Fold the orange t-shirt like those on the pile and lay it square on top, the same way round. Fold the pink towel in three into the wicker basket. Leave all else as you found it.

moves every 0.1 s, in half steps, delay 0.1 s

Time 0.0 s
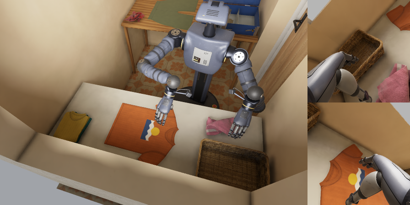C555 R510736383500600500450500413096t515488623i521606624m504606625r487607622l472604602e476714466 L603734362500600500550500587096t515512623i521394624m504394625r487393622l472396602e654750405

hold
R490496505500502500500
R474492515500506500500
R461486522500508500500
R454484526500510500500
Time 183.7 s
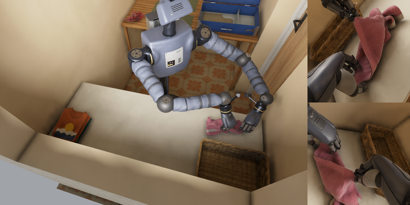C555 R598752374491598515552518417000t514544625i523555627m504546625r487547622l472549609e509698378 L636775383496600495565507576042t516479623i521424625m504422625r487424622l472423610e642719478

L496504499499500502500t501488498i500507499r500504500l500503500
Lt500492499i500507500m500506500r500505500l500504500
Lt500495499i500506499m500505500r500505500l500505500
L500502500t500495499i500506499m500505500r500504500l500505500
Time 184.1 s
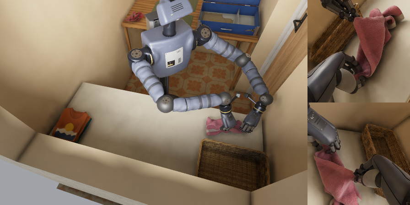C555 R598752373491598515552518417000t514544625i523555627m504546625r487547622l472549609e509698378 L636775382495600494565508575020t516465621i521431624m504428624r487429622l472427610e642720478

Lt500496499i500506499m500505500r500504500l500505500
L498502499500500500500t500496500m500504500r500504500
Li500504500m500504500l500503500
Lt500496500i500504500m500504500r500503500l501503500
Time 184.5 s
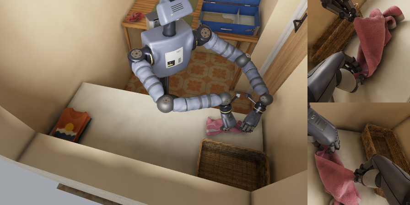C555 R598752373491598515552518417000t514544625i523555627m504546625r487547622l472549609e509698378 L635775382495600494565508575011t516461621i521436624m504433624r487434622l472432610e642720478

Lt500496499i500504500m500504500r500503500l501503500
L500504500t500495499i500505499m501504500r500504500l500503500
L498504499500500500500i500505499m501504500l500503500
Lt501495499i500505499r500503500l500503500
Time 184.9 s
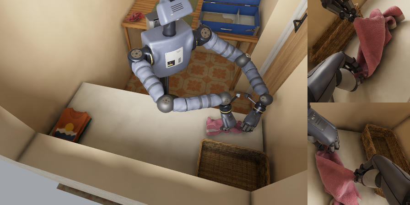C555 R598752373491598515552518417000t514544625i523555627m504546625r487547622l472549609e509698378 L635775382495600493565508575006t516459621i521438624m504437624r487438622l472436610e642720478

Lt501495498i500505499m500503499
Lt501494498i499506499m500503499r500502500l500502500
L500504500r500502500
Lm500503500
L500504500500500500500t501493498i500506498m500503500l500501500
Lr500501500
Lt501492497m500503499l500502500
Li500506498m500504499r500501500
Lr500501500
hold
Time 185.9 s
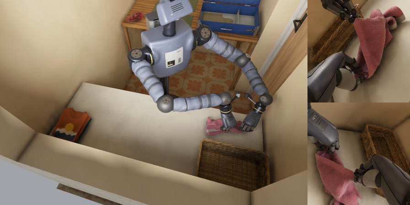C555 R598752373491598515552518417000t514544625i523555627m504546625r487547622l472549609e509698378 L635775381494600493565509575004t516459621i521440624m504440624r487443622l472441610e641720477

L500502500
L499494502500498500500
L497482503500496500500t501492497e511486509
L497470503500494500500i499507498r500501500
L499462502500494500500
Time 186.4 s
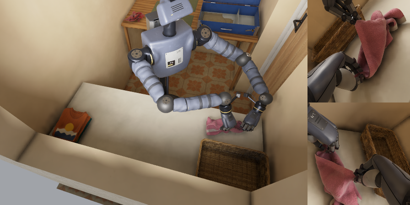C555 R599752373491598515552518417000t514544625i523555627m504546625r487547622l472549609e509698378 L635773382495600493564509577004t516459622i521440624m504440625r487443622l472441610e642719478

L497462503500494500500t501491497
L497462503500494500500
L497466503502494501500l500501500
L497472503502494501500
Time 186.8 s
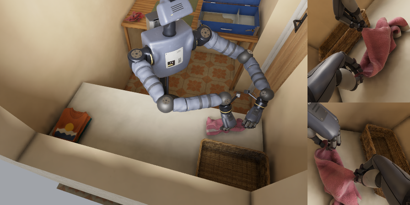C555 R599752373491598515552518417000t514544625i523555627m504546625r487547622l472549609e509698378 L635765382495600493560509580004t515459622i521440625m504440625r487444622l472441610e645715481

L499484502m500504499
hold
hold
hold
R492488501496500499500 L496488502498496499500r500501500
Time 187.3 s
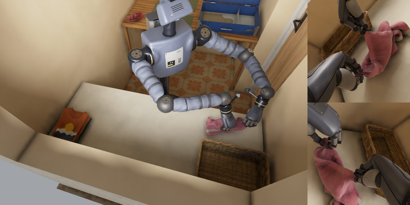C555 R599752373491598515552518417000t514544625i523555627m504546625r487547622l472549609e509698378 L634762383495600493558509581004t515459622i521440625m504440625r487444622l472442610e645714482

R484476500494500498500 L493476502497492500500
R479468500495500496500 L490466505499488502500
R476466501495500496500 L489462507499486502500
R474462499493500496500e472476484 L489460507497484500500
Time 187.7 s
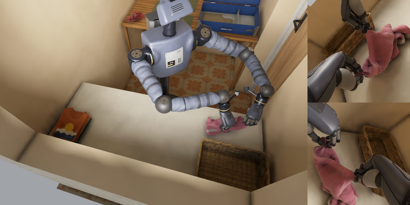C555 R596748373493599512553514416000t514544625i523555627m504546625r487547622l472549609e506696376 L633757383495600492554510584004t515459622i521440625m504440625r487445622l472442610e646712484

R473458501493500496500e472470484 L486458507497484500500
R470456501493500496500 L484452507499482502500i500507498
R467452501491500495500 L481450507499480502500
R466450500492500494500 L481448507496480502500t502490497
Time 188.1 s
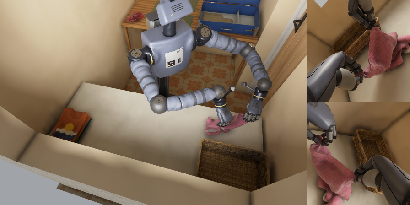C555 R590739373496600507553508416000t514544625i523556627m504546625r487547622l472549609e499691373 L630748384495599490543511590004t514459622i521441625m504440625r487445622l472442610e648709489

R463450497491500495500 L479448509496480502500i500507498
R463450497493498496500 L478446507499480502500l500501500
R463448497493498496500 L476446506499482502500i499508497m500505498r500501500e506478505
R463450497494498495500 L474448506497482500500t503490496e506476505
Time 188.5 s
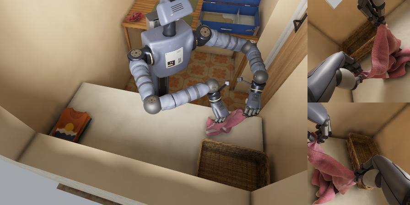C555 R583728373500600500553500416000t514544625i523556627m504546625r487547622l472549609e491686370 L626737386496599487529514595003t514458622i521441625m504440625r487445622l472442610e650705492

R463450497494498495500 L472448508497482500500
R463450497493498496500 L471448509496482502500
R464452496493498496500 L471448507496484502500
R464452496494500498500 L471450507497484500500
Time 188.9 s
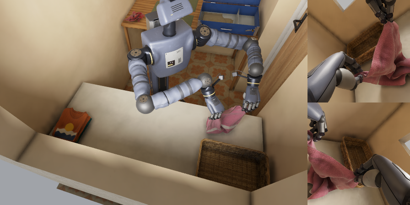C555 R575717372504600495555493416000t514544625i523556627m504546625r487547622l472549609e483681368 L620725388498599484516516597003t513458622i520441625m504440625r487445622l472443609e651700492

R465456494495500496500e463472497 L471452507497484500500
R465456494494498495500 L471456507497484500500
R467460496494498498500 L471458507497486500500
R470464495496498499500 L471462507497488500500
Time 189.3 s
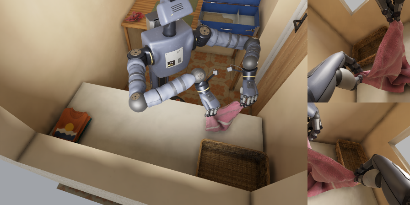C555 R567707371507599490555488417000t514544625i524556627m504546625r487547622l472549609e475676368 L614715389500598481504519598003t513458622i520441625m504440625r487445622l472443609e651698489

R474468494497500497500 L475466505498488499500
R477470496497500497500 L478470505500490500500
R480476496497498497500 L480476504499492502500
R488486498 L487486502
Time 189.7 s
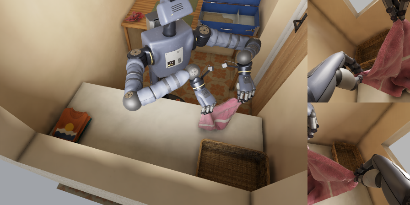C555 R561700370509599487555484418000t514544625i524556627m504546625r487547622l472549609e469673368 L609707390501598480495520598003t513458622i520441625m504440625r487445622l472443609e651696485

R497494500
hold
L503500500
hold
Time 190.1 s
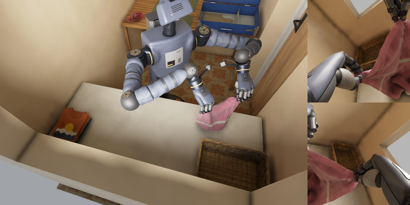C555 R560698369510599486556483419000t514544625i524556627m504546625r487547622l472549609e467673368 L607706390501598479493521598003t513458622i520441625m504440625r487445622l472443609e651695483

hold
hold
hold
hold
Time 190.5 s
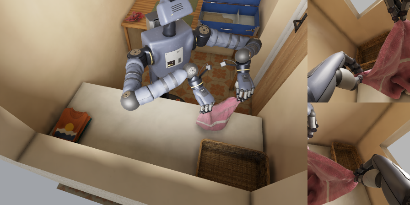C555 R560698369510599486556483419000t514544625i524556627m504546625r487547622l472549609e467673368 L607705390501598479493521598003t513458622i520441625m504440625r487445622l472443609e651695483

hold
hold
hold
hold
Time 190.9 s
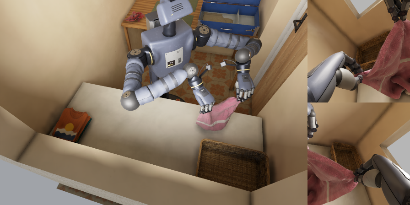C555 R560698369510599486556483419000t514544625i524556627m504546625r487547622l472549609e467673368 L607705390501598479493521598003t513458622i520441625m504440625r487445622l472443609e651695483

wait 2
R489490501496500499500 L490490502498496499500
R477478502493500496500 L480478504496492499500
R469468500494500495500 L473466504493492499500
R466464500494500495500 L471462504491492498500
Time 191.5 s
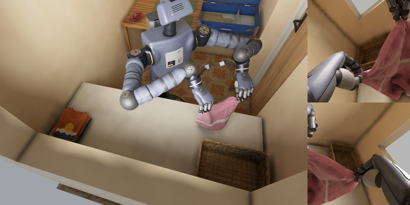C555 R558696369511598484556480419000t514544625i524556627m504546625r487547622l472549609e465672368 L605704391502597478490522597003t513458622i520441625m504440625r487445622l472443609e650694482

R465458501492500494500 L469458502491490498500
R466454500490500494500 L468454504491488498500
R466452497490500494500 L471452504491488498500
R466452497490500494500e465482510 L471450504491488498500e491466461
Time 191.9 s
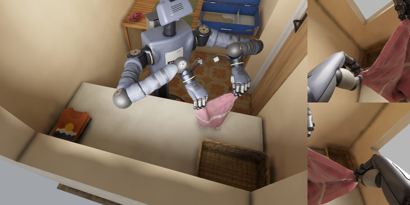C555 R551687369516596478554473421000t514544625i524556627m504547625r487547622l472549609e458669369 L599694391505596472484529594003t512458622i520441625m504440625r487445622l472443609e649691474

R469450497491500492500e466478513 L473450501490488499500t504490497
R474450496492500494500 L476450501488488498500
R478452495491500495500 L480452502490490497500
R481454494491500495500 L483456501493492496500
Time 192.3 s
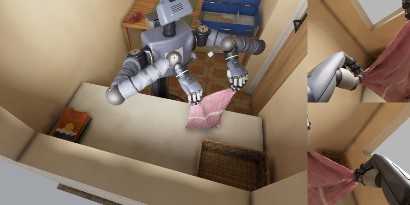C555 R544676368520593471553465423000t514544625i524556627m504547625r487547622l472549609e450665371 L593683391509593465476536590003t512458622i520441625m504439626r487445622l472443609e646684466

R485460495494500495500 L487462500493494496500l500501500
R488468495494500495500 L488470498493494499500
R494482498 L494482500
hold
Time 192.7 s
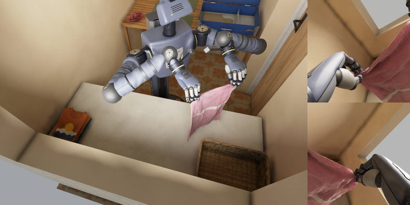C555 R541668367524591466551458425000t514545625i524556627m504547625r487547622l472549609e447663373 L590675391513591460472542586003t512458622i520441625m504439626r487445622l472444609e643678461

hold
L501500498498500499500
hold
hold
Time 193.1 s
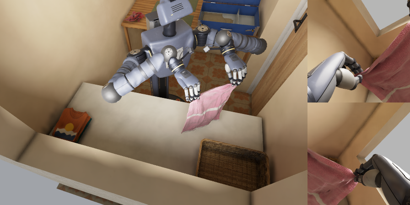C555 R541667367524591465551458425000t514545625i524556627m504547625r487547622l472549609e447663373 L590674391513591460471542586003t512457622i520441625m504439626r487445622l472444609e643678460

hold
hold
hold
hold
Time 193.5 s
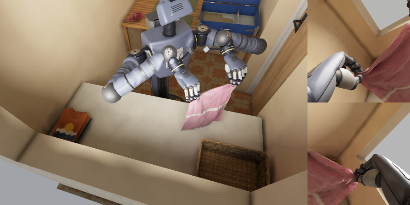C555 R541667367524591465551458425000t514545625i524556627m504547625r487547622l472549609e447663373 L590674391513590460472543586003t512457622i520441625m504439626r487445622l472444609e643678460

hold
hold
hold
hold
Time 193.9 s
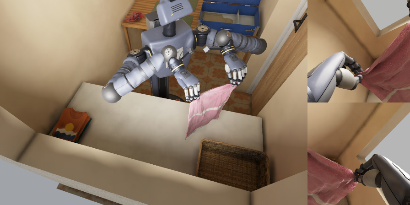C555 R541667367524591465551458425000t514545625i524556627m504547625r487547622l472549609e447663373 L590674391513590460472543586003t512457622i520441625m504439626r487445622l472444609e643678460

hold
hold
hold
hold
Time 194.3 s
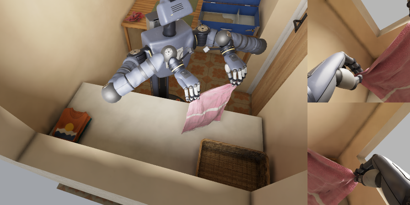C555 R541667367524591465551458425000t514545625i524556627m504547625r487547622l472549609e447663373 L590674391513590460472543586003t512457622i520441625m504439626r487445622l472444609e643678460

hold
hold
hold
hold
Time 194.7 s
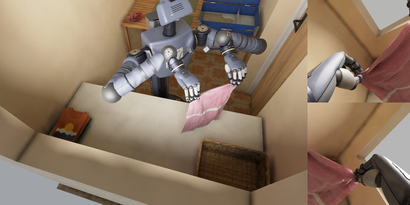C555 R541667367524591465551458425000t514545625i524556627m504547625r487547622l472549609e447663373 L590674391513590460472543586003t512457622i520441625m504439626r487445622l472444609e643678460

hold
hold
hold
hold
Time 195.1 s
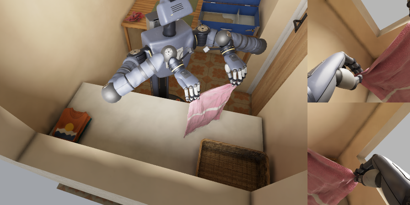C555 R541667367524591465551458425000t514545625i524556627m504547625r487547622l472549609e447663373 L590674391513590460472543586003t512457622i520441625m504439626r487445622l472444609e643678460

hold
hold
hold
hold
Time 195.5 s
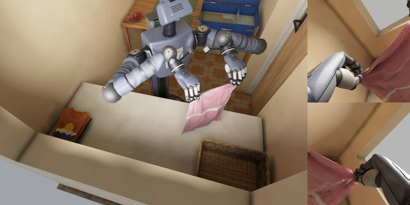C555 R541667367524591465551458425000t514545625i524556627m504547625r487547622l472549609e447663373 L590674391513590460472543586003t512457622i520441625m504439626r487445622l472444609e643678460

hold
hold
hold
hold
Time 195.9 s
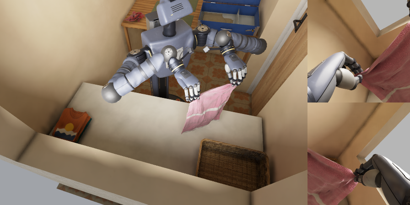C555 R541667367524591465551458425000t514545625i524556627m504547625r487547622l472549609e447663373 L590674391513590460472543586003t512457622i520441625m504439626r487445622l472444609e643678460

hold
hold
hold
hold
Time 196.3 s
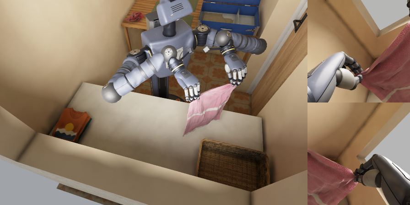C555 R541667367524591465551458425000t514545625i524556627m504547625r487547622l472549609e447663373 L590674391513590460472543586003t512457622i520441625m504439626r487445622l472444609e643678460

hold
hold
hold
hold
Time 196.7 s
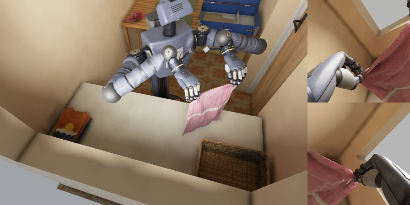C555 R541667367524591465551458425000t514545625i524556627m504547625r487547622l472549609e447663373 L590674391513590460472543586003t512457622i520441625m504439626r487445622l472444609e643678460

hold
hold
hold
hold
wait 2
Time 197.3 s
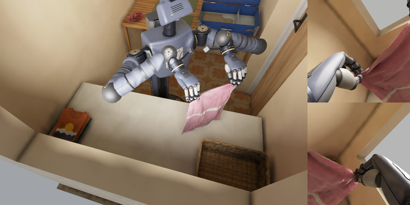C555 R541667367524591465551458425000t514545625i524556627m504547625r487547622l472549609e447663373 L590674391513590460472543586003t512457622i520441625m504439626r487445622l472444609e643678460

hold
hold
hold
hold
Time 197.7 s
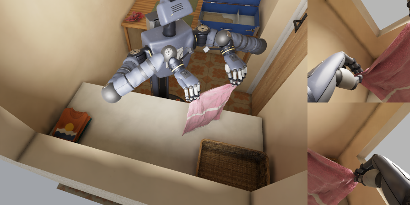C555 R541667367524591465551458425000t514545625i524556627m504547625r487547622l472549609e447663373 L590674391513590460472543586003t512457622i520441625m504439626r487445622l472444609e643678460

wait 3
B500500495
B500500485
B500500471
R496498499 B500500459
L496500499 B500500449
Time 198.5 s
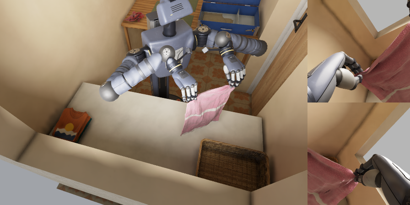C555 R536667366522591464548458423000t514545625i524556627m504547625r487547622l472549609e442663376 L586674388511590459475543587003t512457622i520441625m504439626r487445622l472444609e642678455

R496500499500502500500 L496500499 B500500441
R497500500 B500500433
B500500428
B500500424
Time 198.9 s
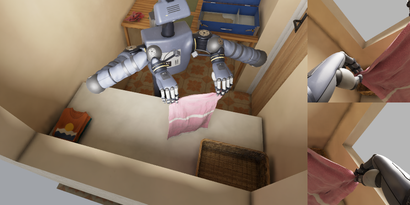C555 R514667363515591461533458416000t514545625i524556627m504547625r487547622l472549609e423663390 L567674376504590458491543590003t513457622i520440625m504439626r487445622l472444609e634678433

B500500423
B500500422
R499500502 B500500425
Li500509497 B500500429
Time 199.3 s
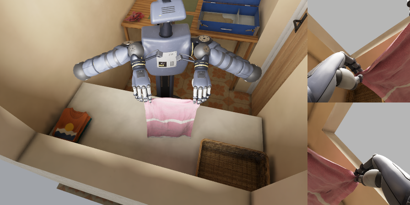C555 R484667366506591458513458410000t514545625i524556627m504547625r487547622l472549609e402663413 L539674367495590458512543590003t514457622i520440625m504439626r487445622l472444609e617678406

B500500436
R502498501 B500500444
B500500453
R503498500 Lm500506498 B500500463
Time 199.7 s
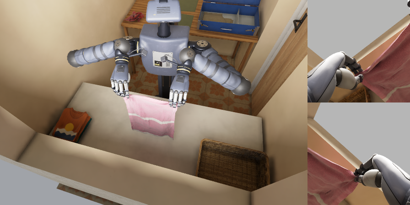C555 R460667374498591458495458409000t513545625i524556627m504547625r487547622l472549609e389663436 L514674364486590460529543586003t515457622i521440625m504440626r487445622l472444609e599678387

B500500475
R504500498 L503500500 B500500488
L506500500r500501500 B495500497
Lt502490496 B483500501
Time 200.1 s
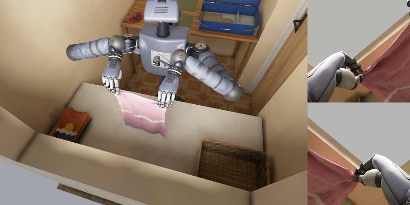C555 R451667379494591458488458410000t513545625i524556627m504547625r487547622l472549609e385663446 L504674364483590461536543583002t515457622i521440625m503440626r487445622l472444609e590678381

B468500501
B455500501
B447500500
B445500500
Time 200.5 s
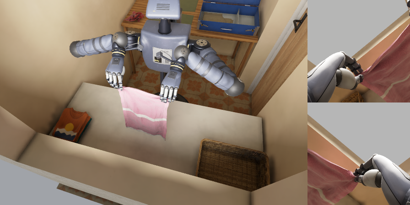C555 R455668389494591459488458410000t513545625i524556627m504547625r487547622l472549609e389663457 L508675375483591461536542583002t515457622i521440625m503440626r487446622l472444609e594678393

B449500500
B458500500
B471500500
B487500500
